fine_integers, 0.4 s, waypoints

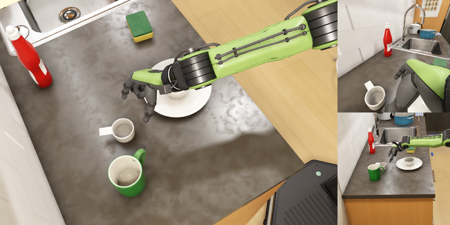R 575 -506 88, 52 10 -85, 18 -98 -1, 52, tips 15 1 124, 15 91 126, 6 44 75, -10 40 66. Camera 674 -81 843, -19 -43 -88, -87 50 -5
57458,-50614,8831,-29525,-2658,-8536,5163,1520,87,12436,1510,9133,12596,629,4367,7458,-990,4013,6646

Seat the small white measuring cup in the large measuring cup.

60096,-49831,8879,-29409,-3317,-8400,4854,1514,272,12487,1513,9155,12580,630,4368,7361,-990,4014,6551
